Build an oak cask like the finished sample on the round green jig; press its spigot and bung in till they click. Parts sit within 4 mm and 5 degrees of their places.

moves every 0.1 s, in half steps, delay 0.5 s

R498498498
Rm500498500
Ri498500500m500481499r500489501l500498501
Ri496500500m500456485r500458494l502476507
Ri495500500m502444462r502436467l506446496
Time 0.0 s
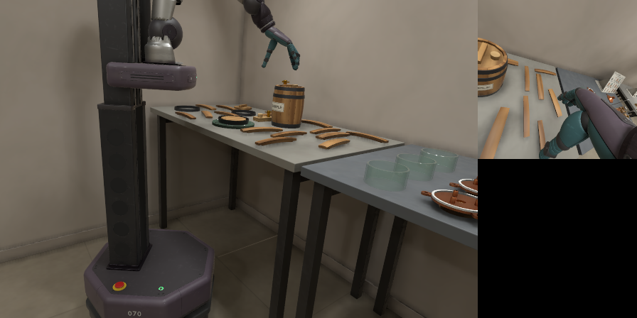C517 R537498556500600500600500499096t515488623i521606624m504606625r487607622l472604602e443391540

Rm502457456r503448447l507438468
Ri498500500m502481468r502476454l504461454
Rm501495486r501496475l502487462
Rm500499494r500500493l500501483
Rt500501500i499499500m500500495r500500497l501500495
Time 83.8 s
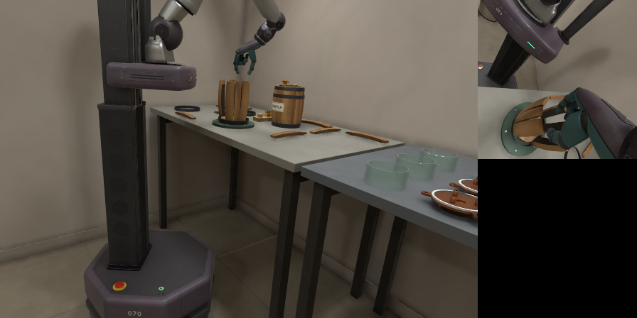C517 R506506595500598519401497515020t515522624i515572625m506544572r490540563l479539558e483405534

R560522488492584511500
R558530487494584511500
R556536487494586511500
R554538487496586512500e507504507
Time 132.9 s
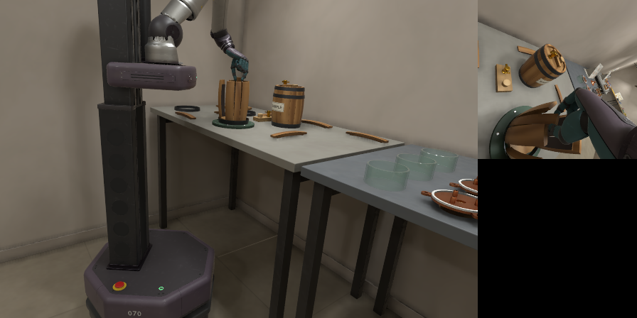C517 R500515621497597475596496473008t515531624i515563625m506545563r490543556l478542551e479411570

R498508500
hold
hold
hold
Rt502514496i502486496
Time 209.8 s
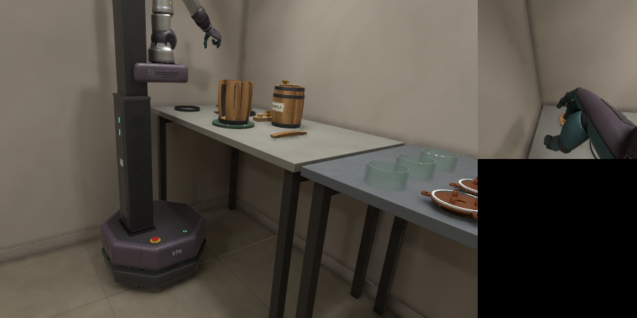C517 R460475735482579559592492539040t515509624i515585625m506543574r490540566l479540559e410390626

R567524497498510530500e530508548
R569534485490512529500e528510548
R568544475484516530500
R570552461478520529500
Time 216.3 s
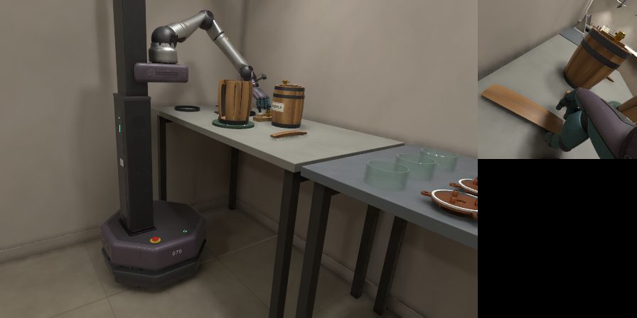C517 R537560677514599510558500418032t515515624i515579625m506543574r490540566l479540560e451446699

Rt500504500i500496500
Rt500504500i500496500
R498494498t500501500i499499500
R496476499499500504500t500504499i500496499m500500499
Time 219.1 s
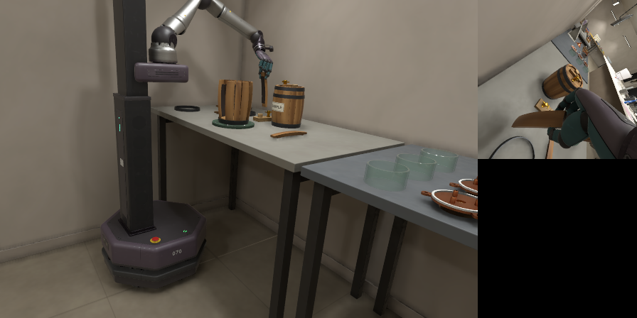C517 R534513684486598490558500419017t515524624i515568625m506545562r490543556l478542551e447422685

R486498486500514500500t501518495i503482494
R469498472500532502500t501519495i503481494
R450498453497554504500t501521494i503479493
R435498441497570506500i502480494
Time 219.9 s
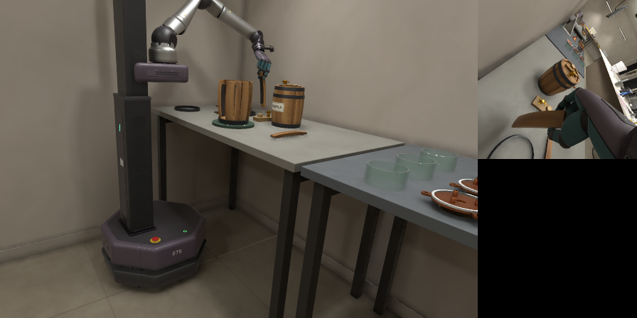C517 R530514681484598492548500412016t515525624i516567625m506545562r490543556l478542551e447422685

R415498424501590508500
R415498424501590508500
R413498424503590506500
R411498424503588506500
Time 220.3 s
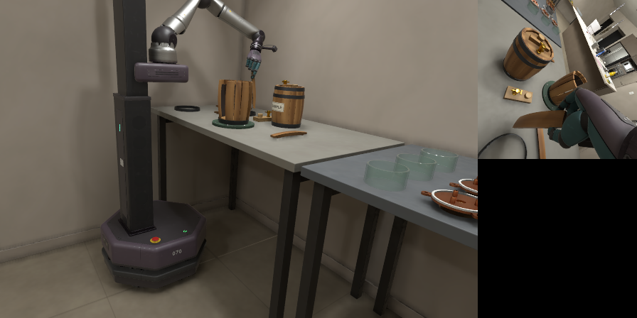C517 R517514670479598500500500400016t514525624i515568625m506545562r490543556l478542551e447421684

R411498424505588507500
R413498426505588507500
R413498426505588505500
R411498428506588503500
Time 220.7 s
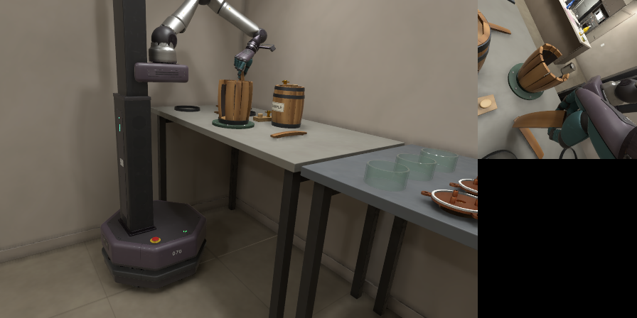C517 R501514658479597513447500415016t514525624i515568625m506545562r490543556l478542551e449418680

R411498426506588503500
R413498424506588503500
R422498419506588501500
R433498414506586501500
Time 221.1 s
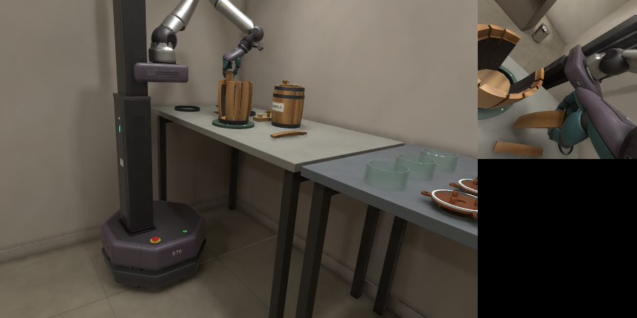C517 R486513645487596526410499456016t514525624i515568625m506545562r490543556l478542551e449412672

R455500409506586499500
R476500404506584499500
R496500405504580499500
R508500408502574498500
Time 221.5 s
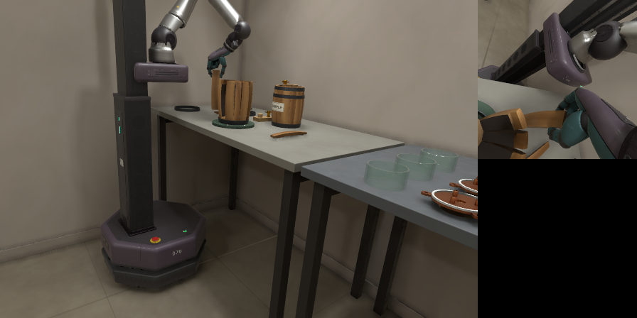C517 R471513632502595532400499510016t514525624i515568625m506545562r490543556l478542551e449407662

R517500419502568498500
R521502432502560498500
R536504456502546498500
R549510480500532498500
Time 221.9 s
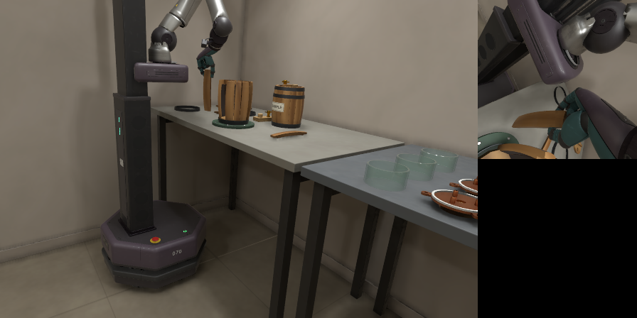C517 R464513616520593530420498560016t514525624i515568625m506545562r490543556l478542551e456406650

R554512503
R549512514
R538508515
R527506512
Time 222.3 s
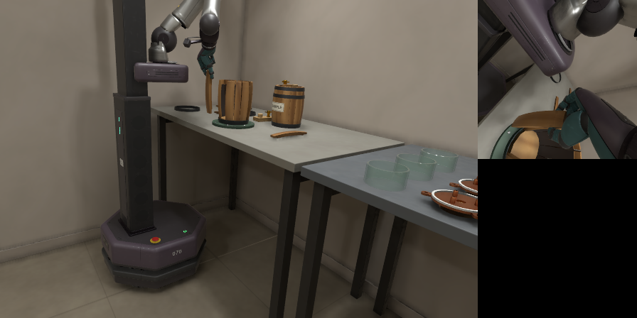C517 R467513601532593521451497587016t514525624i515568625m506545562r490543556l478542551e467410637

R515502508500502498500
hold
hold
hold
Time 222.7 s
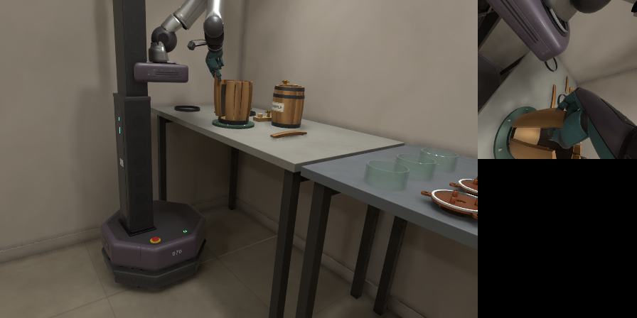C517 R477516601534592518460497592016t514525624i515568625m506545562r490543556l478542551e470413636

hold
hold
hold
R496498499
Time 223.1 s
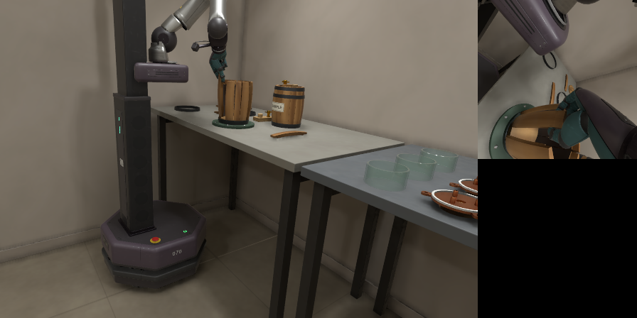C517 R480516603535592517460498592016t514525624i515568625m506545562r490543556l478542551e471413637

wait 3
R496502499
R494506499
R494506499
R496506499
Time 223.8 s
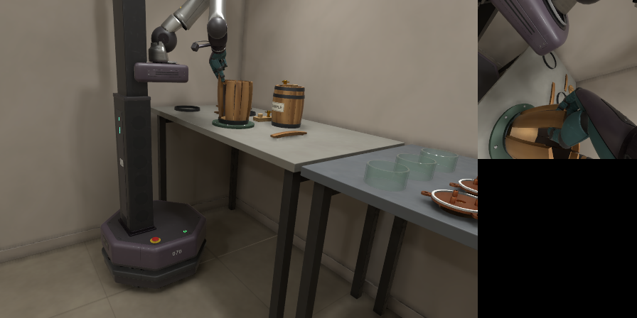C517 R480516603535592517461498592016t514525624i515568625m506545562r490543556l478542551e470413637

R496512499
R498516500
R498514500
hold
hold
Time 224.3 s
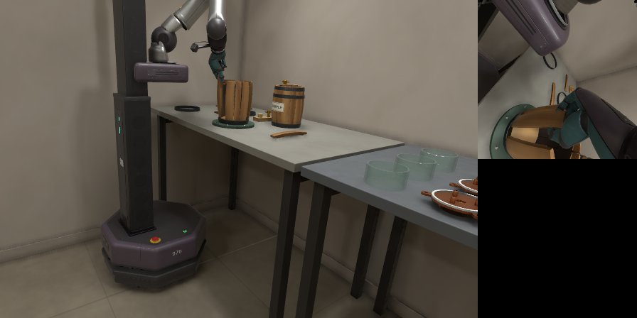C517 R479517602535592517461498592016t514525624i515568625m506545562r490543556l478542551e471414637

hold
R498492498
R498482498500500500500
R498482500
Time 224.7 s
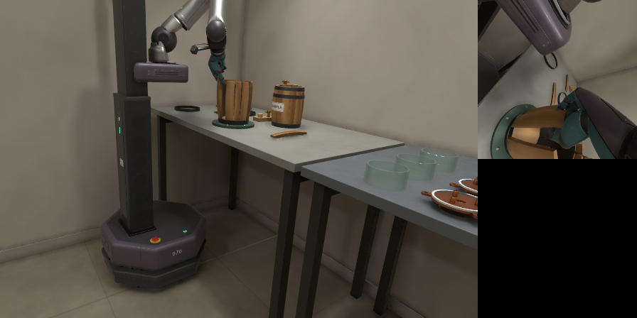C517 R479519603535592518460497592016t514525624i515568625m506545562r490543556l478542551e472415636

hold
hold
R498498500
hold
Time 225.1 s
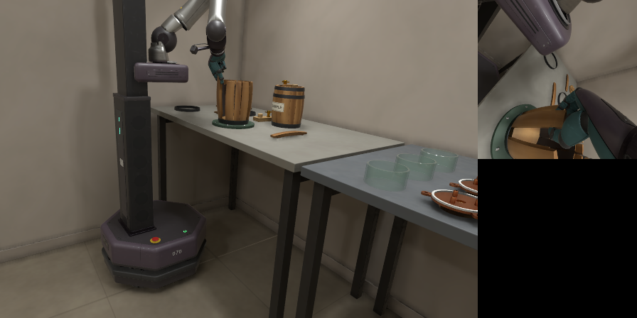C517 R479518603535592518460498592016t514525624i515568625m506545562r490543556l478542551e472415636

hold
R500500500
R502502500
R500504500
R500506498
R498512498
R498516500
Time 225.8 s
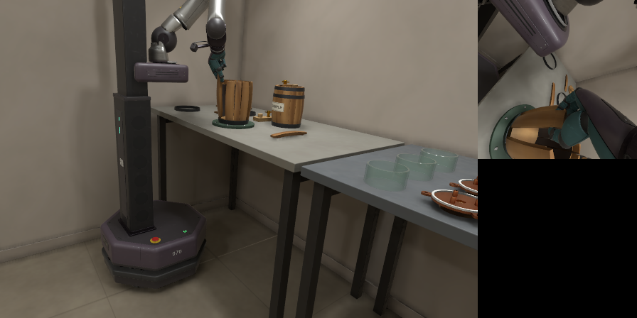C517 R479516603535592518460497592016t514525624i515568625m506545562r490543556l478542551e470413637

R498514500
hold
hold
hold
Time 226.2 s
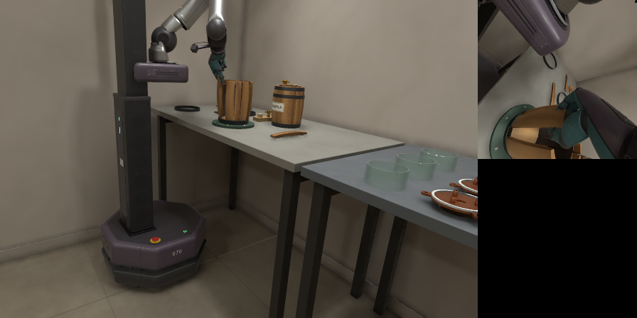C517 R479517603535592518460497592016t514525624i515568625m506545562r490543556l478542551e471414636

R500504500
R502510502500500502500
R504516503
R504516503500500502500
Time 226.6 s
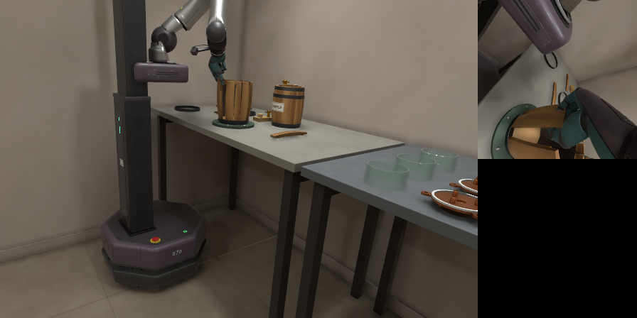C517 R479520603535592518461497592016t514525624i515568625m506545562r490543556l478542551e473415636

R502514500
hold
hold
R498500500
hold
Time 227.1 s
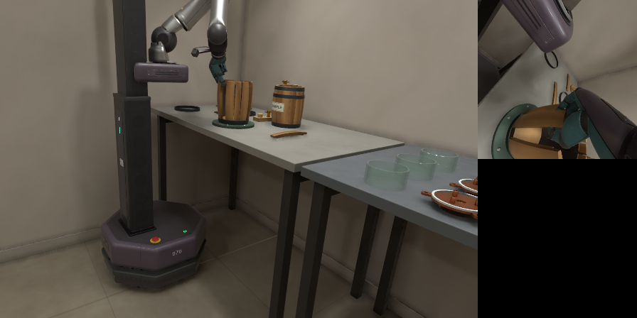C517 R480522603534592518460497592016t514525624i515568625m506545562r490543556l478542551e474416636

hold
Rt501510498i502489498
R498494500t499500500i500499500
R498470500t500498500i500502500
R498444500
R499420504498498500500e443454531
R504414515494492499500i500501500m500500502r500499501l500499501
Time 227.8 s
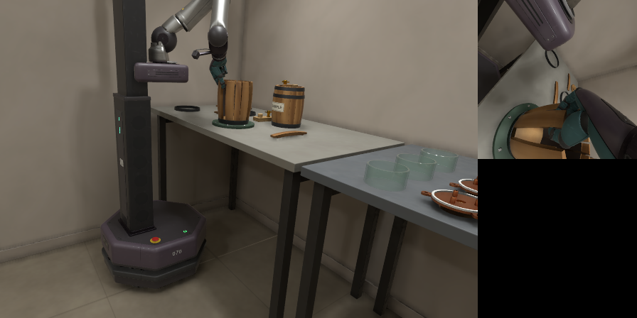C517 R480523603534592518461497592016t514525624i515568625m506545562r490543556l478542551e475418635

R515434540484480498500i500501500m500499505r500499502
R524462566472468496500t501499500m500498507r500498506l501497503
R529486585465458493500i500501500m500499507r500498505l501498506
R526496592463454491500m500500503r500497504l500499504
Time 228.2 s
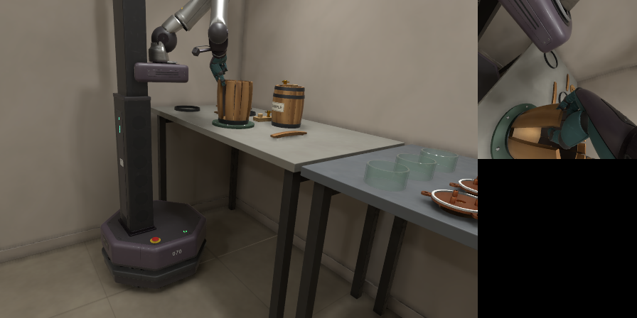C517 R480519603534592518461497592019t514523624i515569625m506545562r490543556l478542551e472415636

R513500584467458490500m500500502r500499505l500500502e405484576
R498504576473460490500m500500502l500500502e417498576
R484520579475456491500e427514583
R476540588475446491500m500500502r500500502e429522583
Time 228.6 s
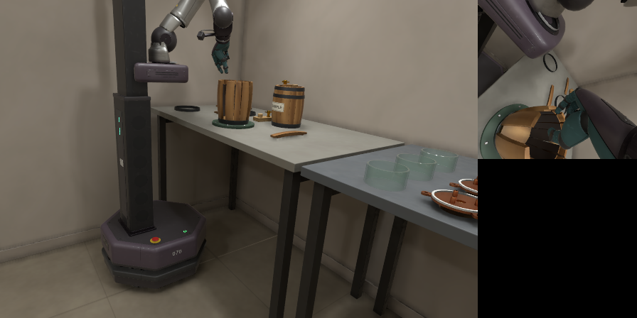C517 R483507609533593513451506587019t514523624i515570625m506543567r490542558l478541552e458406647

R472562603475436493500m500500502l500500502e427526577
R469576613474428495500e430532573
R468582617476422501500m500501502
R468584617477420507500l501500501
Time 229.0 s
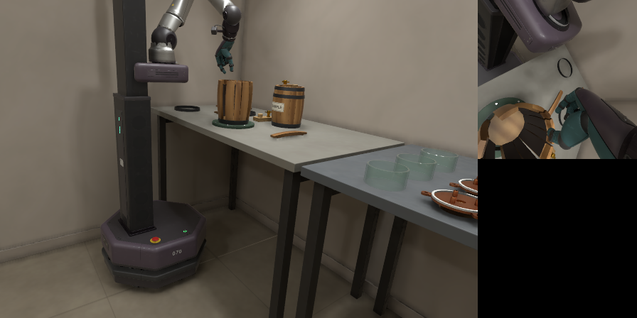C517 R486507624536593502431526568020t515522624i515571625m506543571r490540564l478539556e441403662

R470584617476418515500
R473582615475420521500
R475578614470424526500
R475578612466428530500
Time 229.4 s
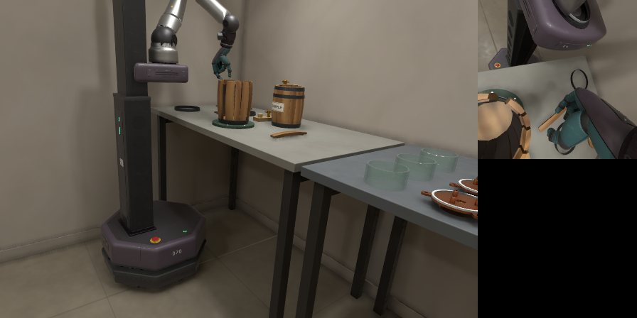C517 R482516642540592501413537533020t515522624i515571625m506543573r490540566l478539559e429408677

R476580606464432528500
R478584594465440524500
R484580562474458515500
R490570533487476508500
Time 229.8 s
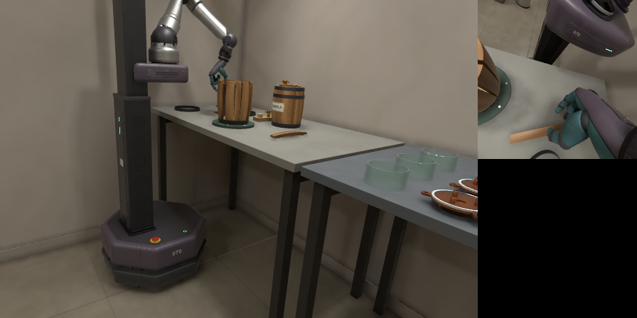C517 R477532664531595505407531480020t515522624i515571625m506543574r490540566l479539560e422419691

R497544510
R500518500500498500500
hold
R500498498
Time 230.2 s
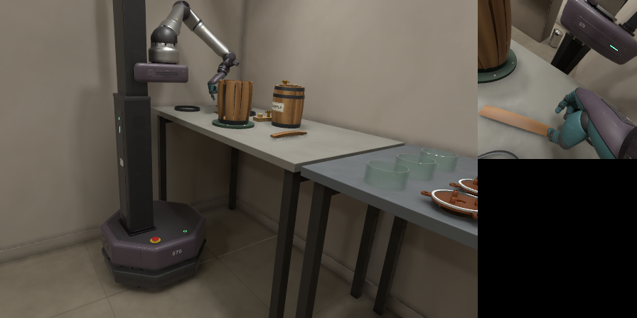C517 R472547683514599493422507438020t515522624i515571625m506543574r490540566l479539560e418438705

hold
hold
hold
hold
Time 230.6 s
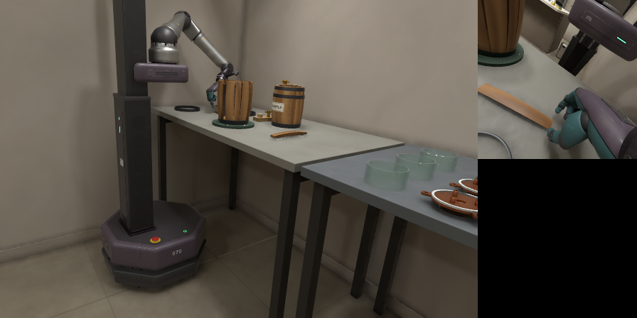C517 R471556687512599488429500430020t515522624i515571625m506543574r490540566l479539560e418447709

R503498496
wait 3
R500516498t500498500i500502500e501516506
R500532498e505530511
R500542498i500501500
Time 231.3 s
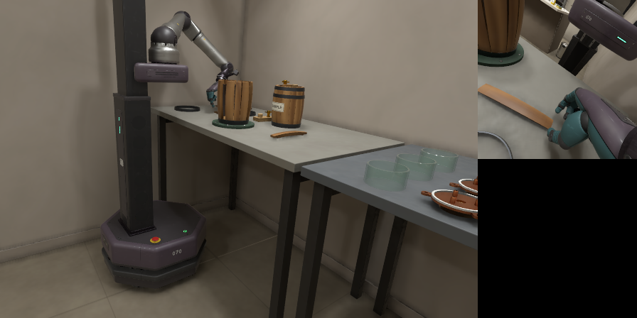C517 R471556687512598488428500430020t515522624i515571625m506543574r490540566l479539560e418447709

R501538496
R499524496
hold
hold
hold
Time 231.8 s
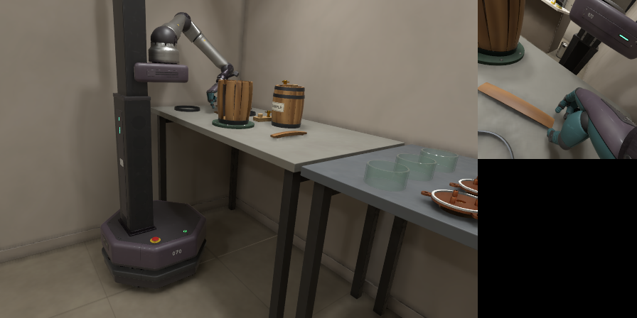C517 R471559687512598487428500430022t515521624i515573625m506544574r490540566l479539560e418449710

R500500498t500504500i500496500
hold
Ri500495500
R500500498t500503500i500495500
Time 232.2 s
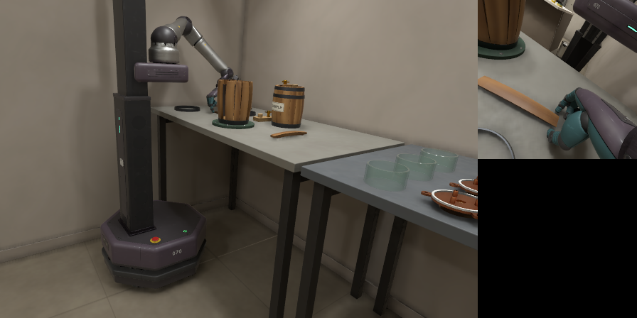C517 R471564687512598487428500430023t514521624i515573625m506544574r490540566l479539560e420453711

Ri500495500
Rt500503500i500495500
Ri500495500
Rt500503500i500495500
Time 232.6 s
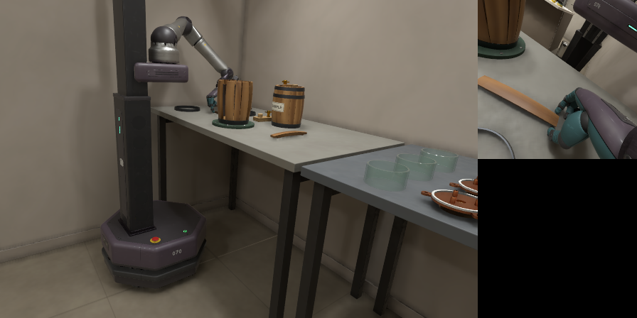C517 R471564687512598488428500430018t515524624i515570625m506544574r490540566l479539560e420453711

Rt500499501i500499500
Rt501504499i501495498m500500499r500500499l500500499
Rt501510498i501491497m500500497r500500497l500500497
Rt501513496i502489496
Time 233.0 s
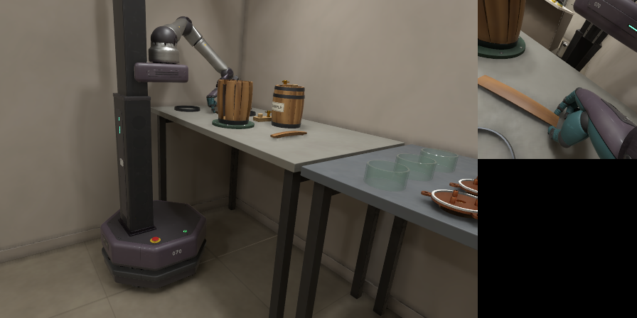C517 R471564687512598488428500430013t515526624i515565625m506544574r490540566l479539560e420453711

Rm500500497r500500497
Rt501512497i502488497m500500497r500500497l501501498
Rm500500497r500500497l501501498
Rm500500497r500500497l501501498
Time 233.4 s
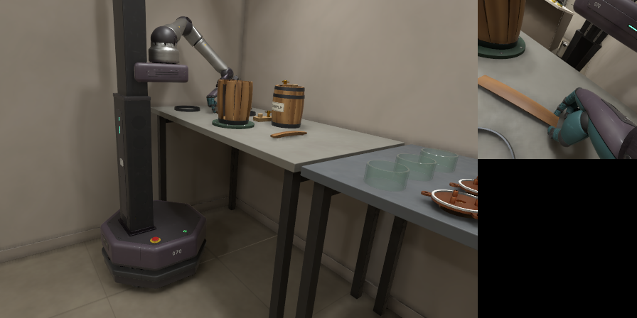C517 R471564687512598488428500430012t515526624i515562625m506544574r490540566l479539559e420453711

Rm500500497r500500497l500500498
hold
R500494498m500500497r500501497l500500498
R501472496
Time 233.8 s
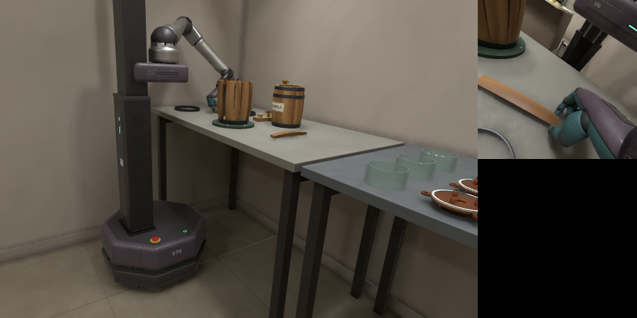C517 R471564687512598488428500430010t515528624i516562625m507544570r490540562l479540556e420453711

R501444496m500500497l500501498
R503418494502500500500
R505404493502500502500m500501498r499501499
R508396489
R510396485
